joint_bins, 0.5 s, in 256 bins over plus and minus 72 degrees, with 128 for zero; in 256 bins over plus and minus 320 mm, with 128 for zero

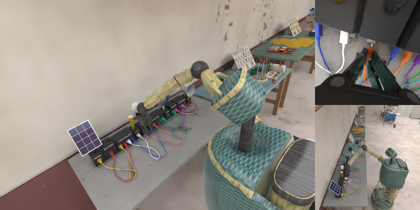R joints 120 16 42 90 -55 -57 51, 808 -44 53, 0 -1 -100, 0 -100 1, 12. Torso joints 546. Base. Camera -153 532 976, 68 -51 -52, -66 -74 -14

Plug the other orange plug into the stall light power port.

127 127 128 125 129 127 126 0 128 128 128 128
